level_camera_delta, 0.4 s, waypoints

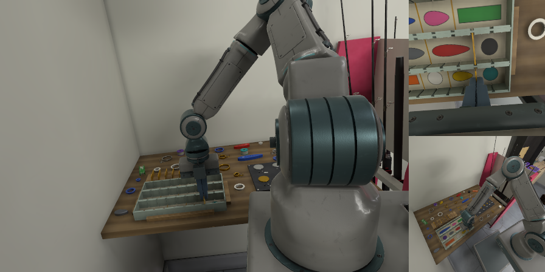R -57 439 671, 0 100 0, 100 0 1, 1. Base. Camera 485, -4 35 93, 99 12 0

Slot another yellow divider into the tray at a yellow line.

R500511501500501500499 B500500500
